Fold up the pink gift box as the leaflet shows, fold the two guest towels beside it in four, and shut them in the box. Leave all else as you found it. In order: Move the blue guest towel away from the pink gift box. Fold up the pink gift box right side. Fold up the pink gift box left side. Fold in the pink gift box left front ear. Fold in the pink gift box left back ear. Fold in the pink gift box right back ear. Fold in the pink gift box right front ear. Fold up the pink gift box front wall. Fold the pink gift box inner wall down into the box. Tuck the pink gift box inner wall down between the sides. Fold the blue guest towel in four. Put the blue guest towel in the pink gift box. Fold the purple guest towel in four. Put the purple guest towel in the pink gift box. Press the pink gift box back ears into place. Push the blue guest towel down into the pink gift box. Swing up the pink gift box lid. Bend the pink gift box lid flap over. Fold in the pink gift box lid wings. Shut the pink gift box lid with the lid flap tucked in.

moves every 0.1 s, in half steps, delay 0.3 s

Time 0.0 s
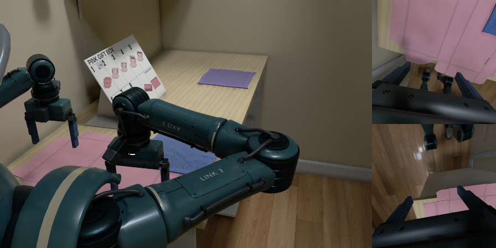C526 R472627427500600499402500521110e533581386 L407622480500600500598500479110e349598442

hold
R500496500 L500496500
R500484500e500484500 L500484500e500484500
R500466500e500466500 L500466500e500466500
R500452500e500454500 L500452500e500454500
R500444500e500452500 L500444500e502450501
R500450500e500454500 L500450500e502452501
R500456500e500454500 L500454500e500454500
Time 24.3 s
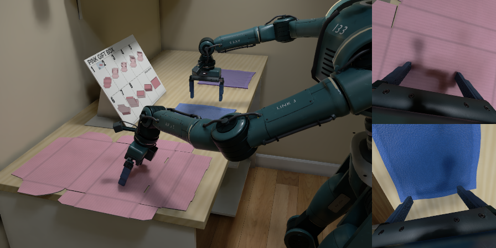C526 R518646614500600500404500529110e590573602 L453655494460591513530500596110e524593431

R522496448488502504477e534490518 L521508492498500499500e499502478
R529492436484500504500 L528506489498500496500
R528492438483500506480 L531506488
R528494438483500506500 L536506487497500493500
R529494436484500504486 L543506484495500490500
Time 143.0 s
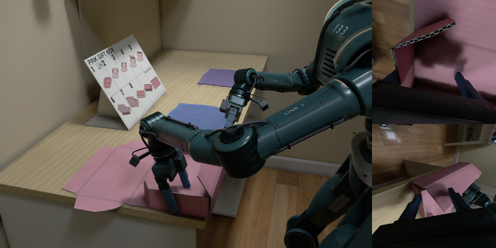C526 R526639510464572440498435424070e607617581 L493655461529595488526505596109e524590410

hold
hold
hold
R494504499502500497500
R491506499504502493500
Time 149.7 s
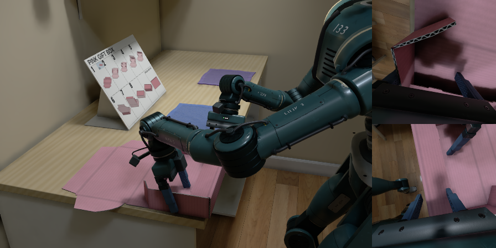C526 R523646499484591461404494526057e593626553 L493655461529595488526505596109e524590410

R499510502498500496495
R501512503500498496495
R502512501500498496495
R504512500500500496495
hold
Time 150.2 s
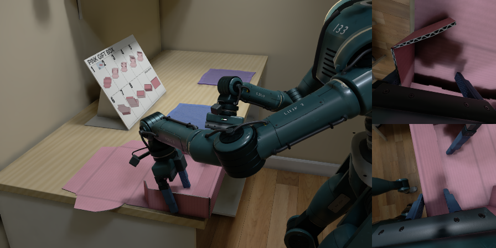C526 R523648499485590460403495526045e592626553 L493655461529595488526504596109e524590410

R502512501499500497495
R503512499
R502514501500500496495
hold
R502512501499500497495
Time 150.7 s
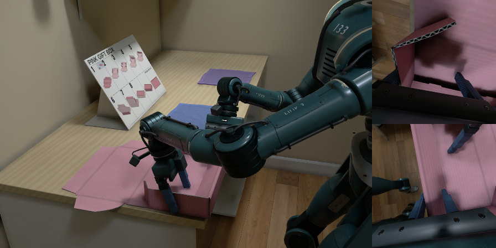C526 R523648499486590459403497525038e593626553 L493655461529595488526505596109e524590410

R503512502499500497500
R502512501499500497495
R504512500500500496500
R502512501500500496495
R504512500
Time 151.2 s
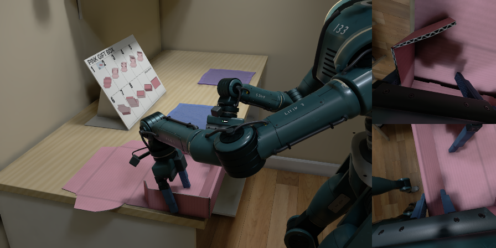C526 R524649498487590459403498526030e593626552 L493655461529595488526505596109e524590410

R502510501499500497495
R504510500
R502508501499500497495
hold
R502506501499500497495
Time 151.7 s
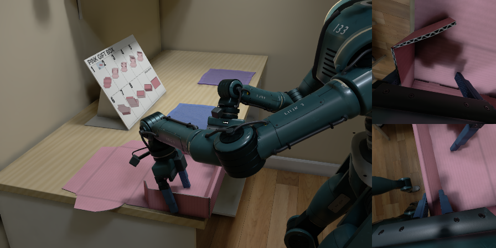C526 R525650498488591459403499526024e593626552 L493655461529595488526505596109e524590410

hold
R502506501499500497495
hold
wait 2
R502504501501498503492
R502504501501498505500
